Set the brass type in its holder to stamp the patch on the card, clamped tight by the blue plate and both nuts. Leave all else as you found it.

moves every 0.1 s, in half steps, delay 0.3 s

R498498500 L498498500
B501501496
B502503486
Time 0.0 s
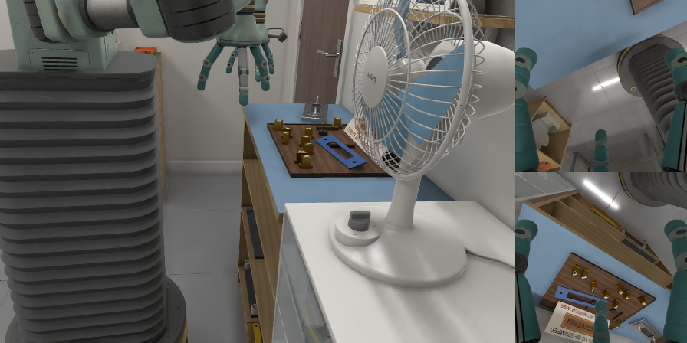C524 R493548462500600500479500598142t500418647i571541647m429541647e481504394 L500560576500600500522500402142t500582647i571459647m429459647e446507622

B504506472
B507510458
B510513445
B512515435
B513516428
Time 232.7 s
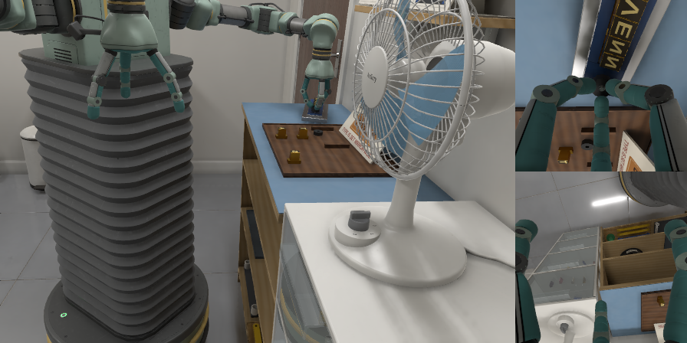C524 R449548425500600500555500584142t500418647i571541647m429541647e392504387 L553584578500600500580500560014t500515645i514493645m487493645e506524630

L500504500498642500500
L500504500500642500500
L500504498500642500500
L500504498500642500500
L500504498498642500500
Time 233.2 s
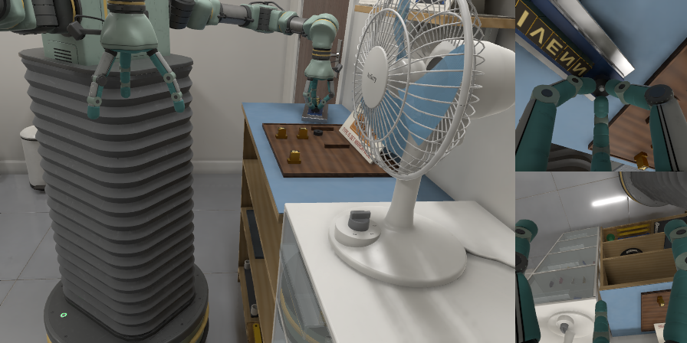C524 R449548425500600500555500584142t500418647i571541647m429541647e393504387 L553584578500600500588500452014t500514644i514492645m487493645e506522631

L500504498498642500500i489506494
L498504498498642500500
L498504498500642500500
L498504498500642500500
L498504498500642500500
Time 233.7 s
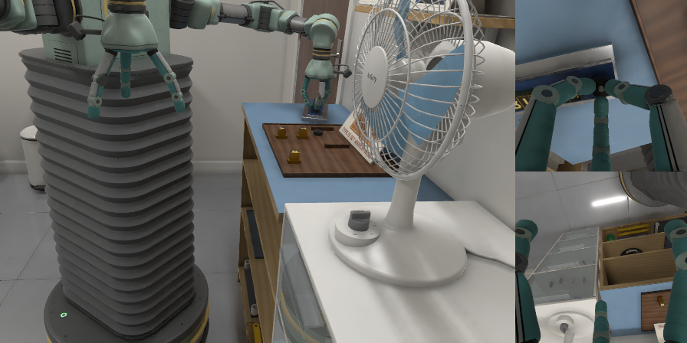C524 R449548425500600500555500584142t500418647i571541647m429541647e393504387 L553584579500600500504500400014t500514644i513492645m487493645e506521631

L498504498500642500500
L496504497500642500500
L496504497500634500500
L496504497500596500500
hold
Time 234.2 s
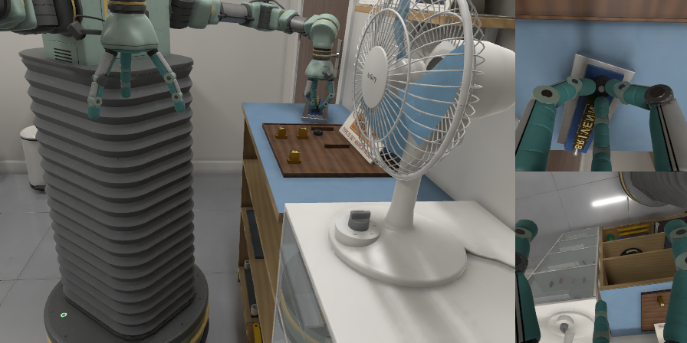C524 R449548425500600500555500584142t500418647i571541647m429541647e392504387 L553585578500600500416500446014t500514644i513492645m486493645e506521631

hold
hold
hold
L496492497498456502500t500495498i491506495m510505495
L496482497498410502500t500499500i497503498m505502498e505494497
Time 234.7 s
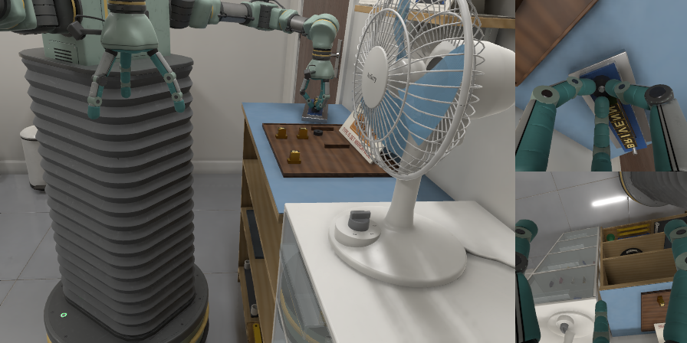C524 R449548425500600500555500584142t500418647i571541647m429541647e392504387 L553585578501600500400501505014t500514644i513492645m486493645e506520631

L496480497498372502500t500505502i502499501m498499501
L496482499500362500500t500507502i505497502m496498501
L496490499500360500500
L498494500500360500500
L498498500500360500500
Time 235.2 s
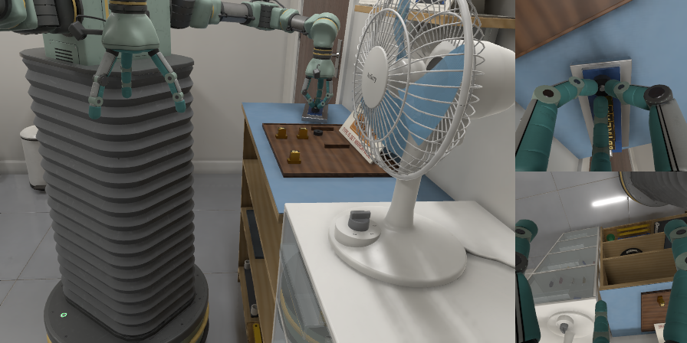C524 R450548425500600500555500584142t500418647i571541647m429541647e392504387 L553583578500600500406500465012t500514645i512494644m488493645e506519631

L498498500500360500500
L498498500500360500500
L498496500500360500500
L496496499500360500500
L496496501500360500500
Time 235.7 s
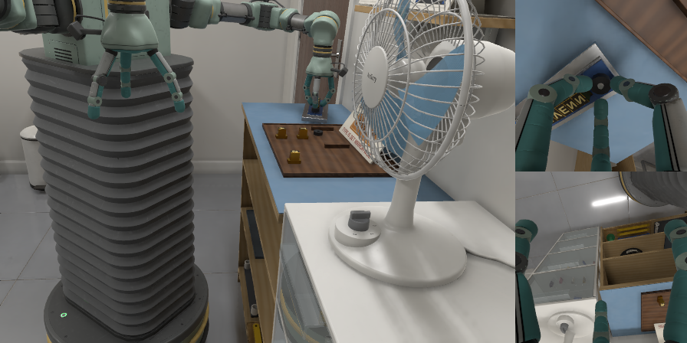C524 R450548425500600500555500584142t500418647i571541647m429541647e392504387 L553582578500600500482500402025t500521646i518490647m483490646e506520631

L496498501500360500500
L498498500500360500500
L498498500500360500500
L498496500500360500500
L498496500500360500500
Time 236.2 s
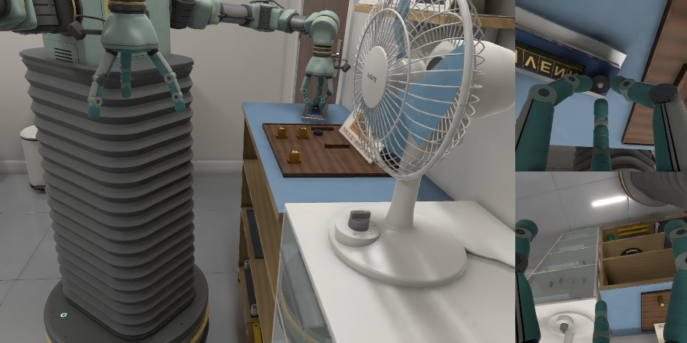C524 R450548425500600500555500584142t500418647i571541647m429541647e392504387 L553582578500600500576500435025t500521646i518490647m483490646e506521631

L496498499500360500500
L498498500500362500500e505502495
L496498499500362500500
L498496500500360500500
L496496499500360500500
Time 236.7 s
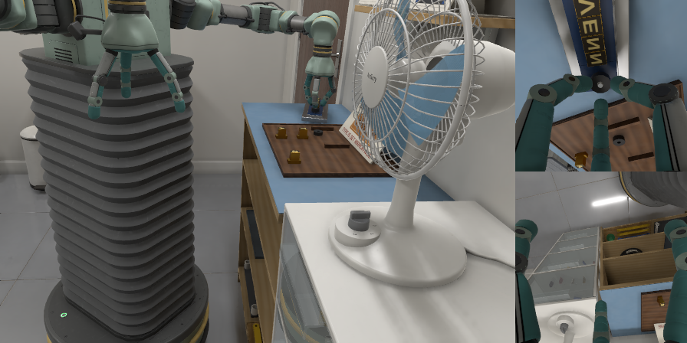C524 R450548425500600500555500584142t500418647i571541647m429541647e392504387 L553582578500600500598500522025t500521646i518490647m483490646e506523631

L498496500500360500500
L498498500500360500500
L498500500500360500500
L496504499498368500500
L498510500498406500500
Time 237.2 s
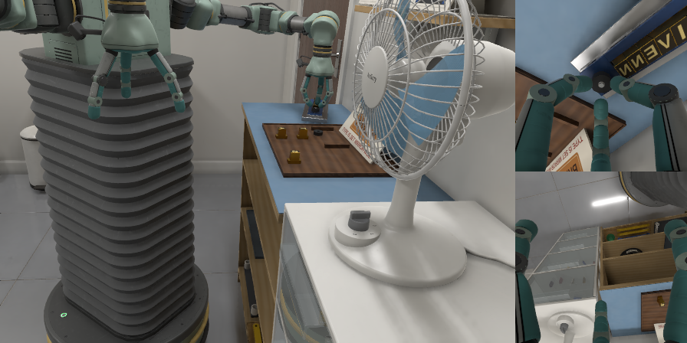C524 R450548425500600500555500584142t500418647i571541647m429541647e392504387 L553582578500600500521500598025t500521646i518490647m483490646e506524631

L496514501
L498512502500484500500
hold
hold
hold
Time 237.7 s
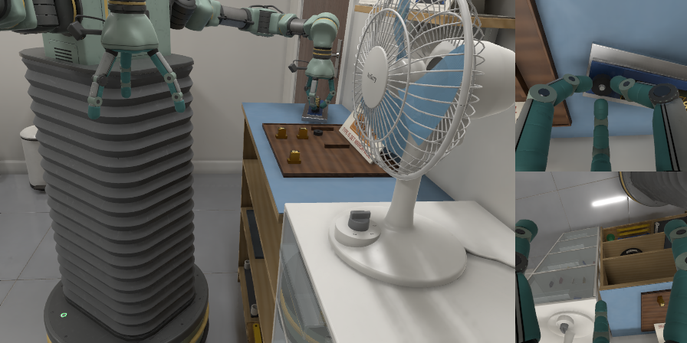C524 R450548425500600500555500584142t500418647i571541647m429541647e392504387 L553584578500600500443500582025t500521646i518490647m483490646e505526631

Li496502500m503502500
Lm504502500
Li498501500m501501500
L496498499t500496499i495503497m504502498
L496498499500508500500t500494498i493504496m506503496
L496498499500546500500t500494498i493504496m507504496
L498498500500590500500m507504497
L498500500500624500500i495503498
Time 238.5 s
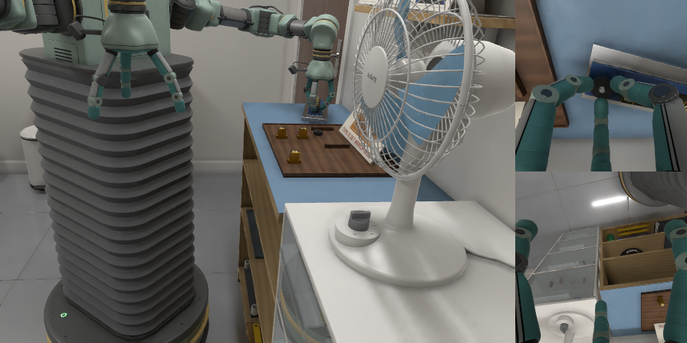C524 R450548425500600500555500584142t500418647i571541647m429541647e392504387 L553585578500600500442500581023t500521646i516491647m484491647e505526631

L498502500500638500500t500497499i495503498
L498502502500642500500t500497499i494504497m506502497
L498502502500642498500t500497499i493505497m507502497
L498502502500642498500t500496498i492505496m508503496
L500502502500640498500t500495498i491506495m509504495
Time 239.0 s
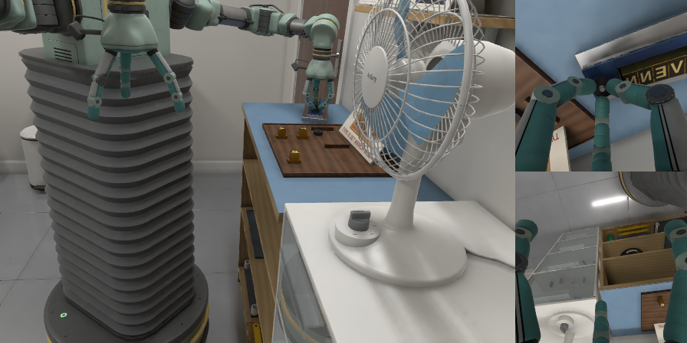C524 R449548425500600500555500584142t500418647i571541647m429541647e392504387 L553585578500600500510500600015t500515645i513492645m486494645e506525630

L500502500500640500500i490507495m511504495
L500504500500640498500t500494497i489507494m511505494
L500504500500642498500
L500504500500642498500
L502504500500642500500
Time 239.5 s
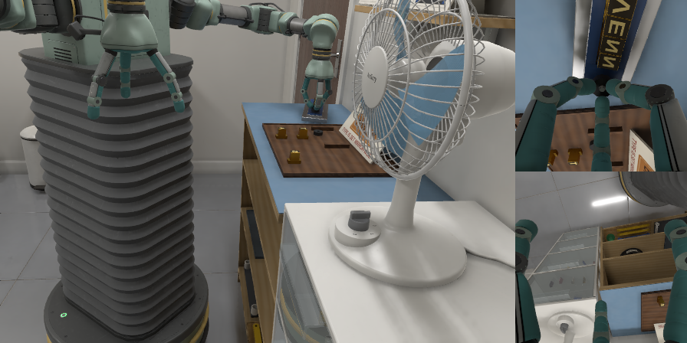C524 R449548425500600500555500584142t500418647i571541647m429541647e392504387 L553585578500600500590501543014t500515644i513492645m486494645e506524631

L502504498500642500500
L500504498500642498500
L500504498498642498500
L500504498498642498500
L501504496500642500500
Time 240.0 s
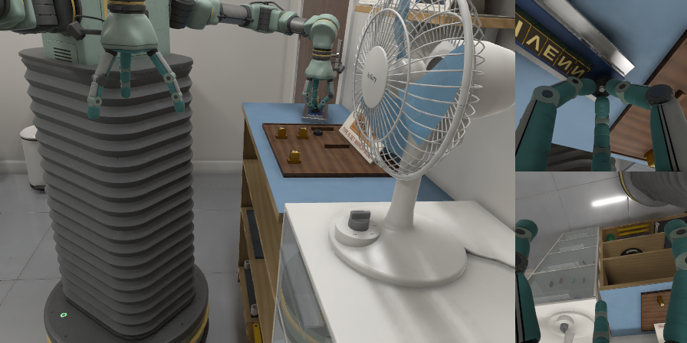C524 R449548425500600500555500584142t500418647i571541647m429541647e393504387 L553585579499600500583501444014t500515644i513491645m486494645e506522631

L499504496500642500500
L499504496500642500500
L499504496498642500500
L497504495498642500500
L497504495500642500500
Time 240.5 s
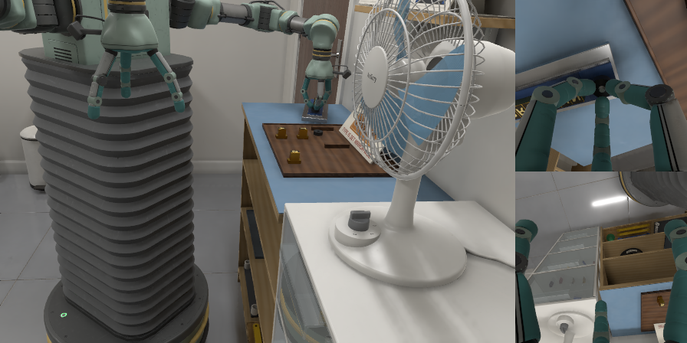C524 R449548425500600500555500584142t500418647i571541647m429541647e393504387 L553585579500600501494501400015t500515644i512491645m486494645e506522631

L497504495500642500500
L496504497500642500500
L496504497500634502500
L496504497500596502500
hold
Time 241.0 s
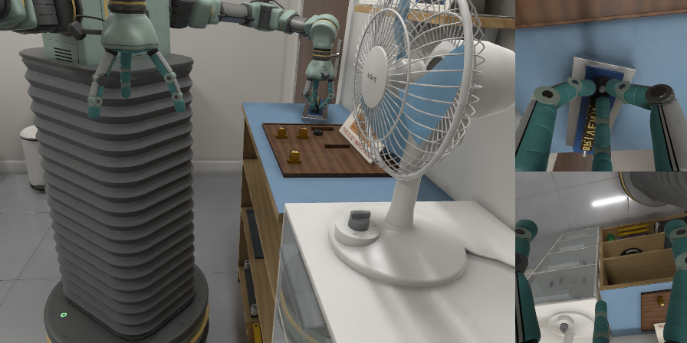C524 R450548425500600500555500584142t500418647i571541647m429541647e392504387 L553585578501600500411501455015t500515644i512491645m485494645e506521631

hold
L494504499500504500500
hold
hold
L496478499m512504495
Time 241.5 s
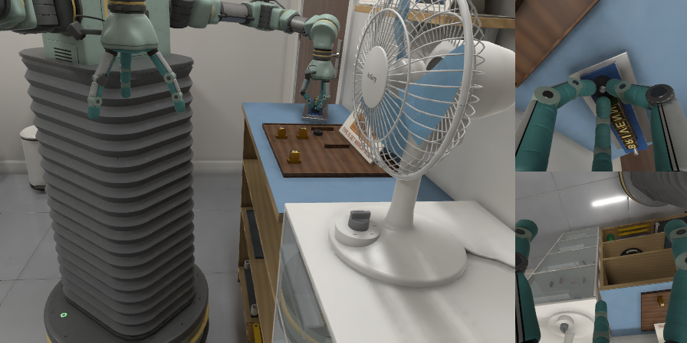C524 R449548425500600500555500584142t500418647i571541647m429541647e392504387 L554585578500600500400500505015t500515644i512491645m485495645e506520630

L495456493500492502500t500498499i495505497m508501497
L493450465498460500500t500506502i504500500m499497500e519492481
L492464434500420500500t500514504i514492504m487492504e534498463
L492488408500390500500t500513503i515492504m486492504e547516442
L493504396500376500500t500507501e553524431
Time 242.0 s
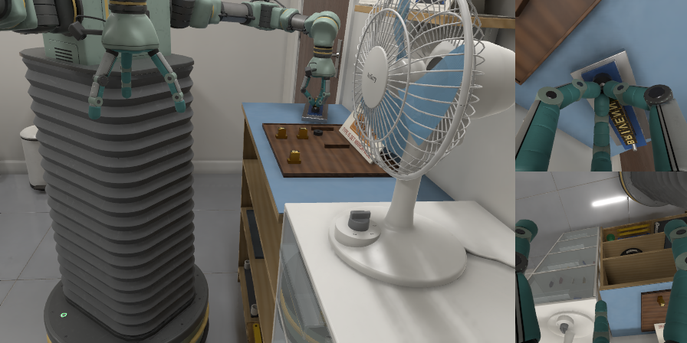C524 R450548425500600500555500584142t500418647i571541647m429541647e392504387 L554583578500600500400500505005t500512643i508495643m491496643e506520630

L494512392500370500500e552536423
L492514394500370500500e548538420
L491512396500370500500
L491510400498374500500
L491508410498388500500
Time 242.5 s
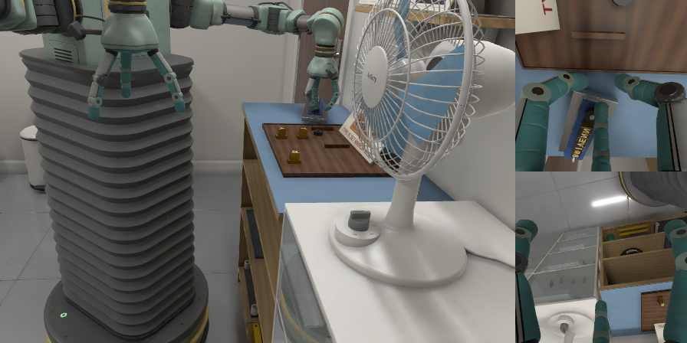C524 R450548425500600500555500584142t500418647i571541647m429541647e392504387 L552580560500600500423500436036t500526647i522487647m478487647e515522620

L493508424500406500500
L494506445500430500500
L495504463500452498500
L497500481500474498500
hold
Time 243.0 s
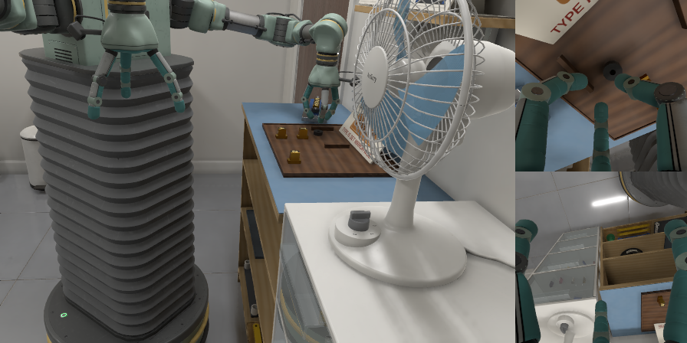C524 R450548425500600500555500584142t500418647i571541647m429541647e392504387 L551583538500600500505500400037t500526647i523487647m477487647e522530604

hold
hold
L498518502
L497538504
L497548506
L497542504
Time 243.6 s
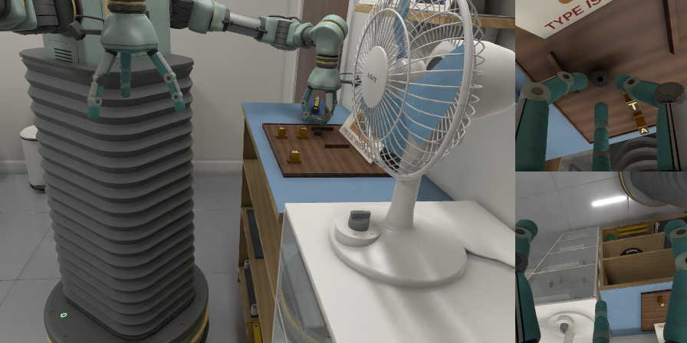C524 R449548425500600500555500584142t500418647i571541647m429541647e392504387 L551583534500600500521500402037t500526647i523487647m477487647e524532599

L498524502
hold
hold
hold
Lt500495500i495502500m505502500
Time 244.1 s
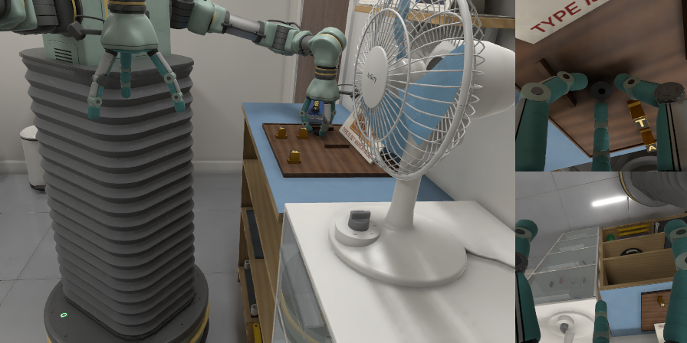C524 R450548425500600500555500584142t500418647i571541647m429541647e392504387 L551591535500600500521500402037t500526647i523487647m477487647e523536600

L498498502
Lt500495500i495503500m505503500
Lt500495500i495503500m505503500
Lt500495500i496503500m505503500
Lt500499500i499501500m501501500
Lt500496498i494504497m506504497
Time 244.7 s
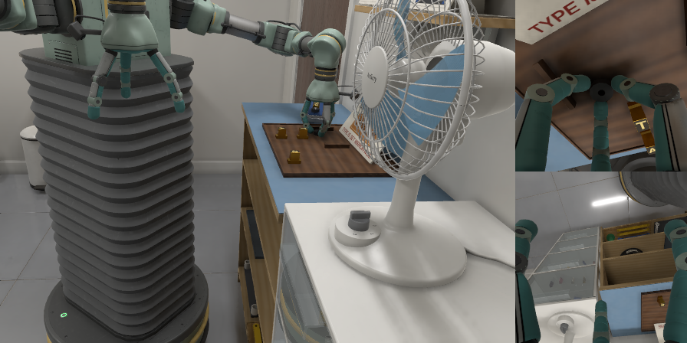C524 R449548425500600500555500584142t500418647i571541647m429541647e392504387 L551592535500600500521500402027t500521647i519489647m481489647e523536600

Lt500492496i489507494m511507494
Lt500488495i485508492m515509492
Lt500489495m514508492
L498484500i487507493
L498460500i487508493
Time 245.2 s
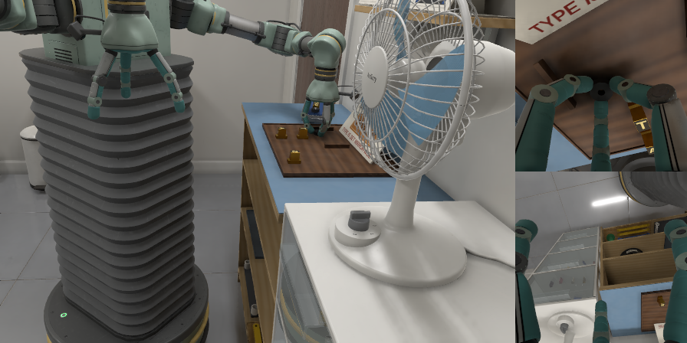C524 R449548425500600500555500584142t500418647i571541647m429541647e392504387 L551592535500600500521500402023t500520647i517490647m483490647e523536600

L499436518500494500500
L503420549500482500500
L506428580500456500500
L508452596498422502500
L507478600498394502500
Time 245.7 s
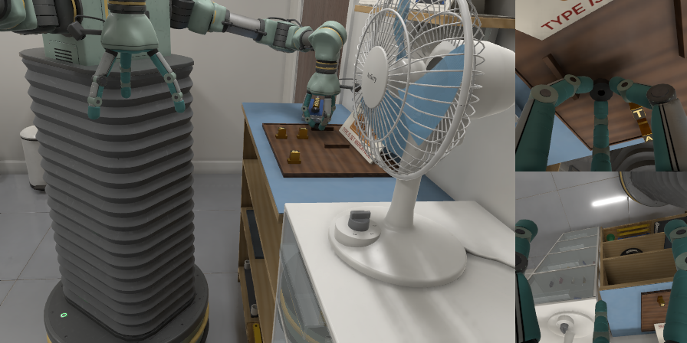C524 R450548425500600500555500584142t500418647i571541647m429541647e392504387 L551587535500600500522500402022t500519646i516491646m484491646e523534600

L508494598500378502500e462510563
L508498594502374500500
L508498592502372500500
L508498594502372500500
L508498594500372500500
